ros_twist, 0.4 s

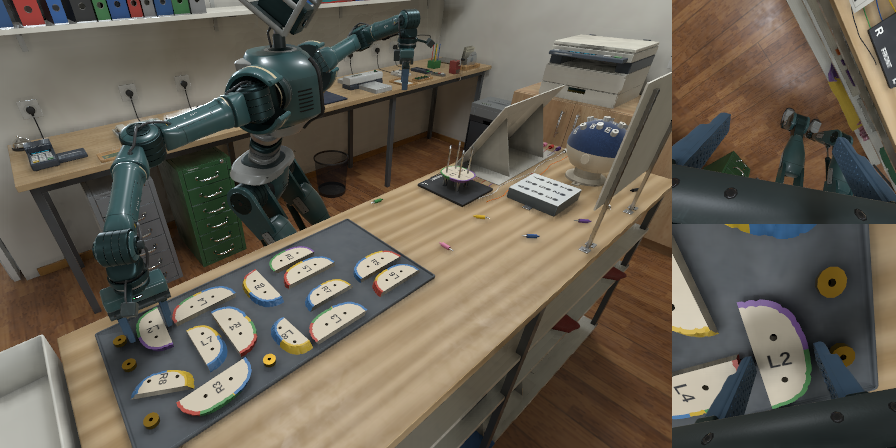R 37 -760 25, -1 -1 -100, -59 -81 1, 63. L 368 331 284, 0 0 -100, 19 -98 0, 110. Base. Camera 584 -1153 642, -26 79 -56, 95 31 -2

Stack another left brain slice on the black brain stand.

right_twist: {linear: {x: -0.001, y: 0.000, z: -0.002}, angular: {x: 0.00, y: 0.00, z: 0.00}}
right_gripper: {position: 0.023}
left_twist: {linear: {x: 0.000, y: 0.000, z: 0.000}, angular: {x: 0.00, y: 0.00, z: 0.00}}
left_gripper: {position: 0.110}
cmd_vel: {linear: {x: 0.000, y: 0.000}, angular: {z: 0.000}}
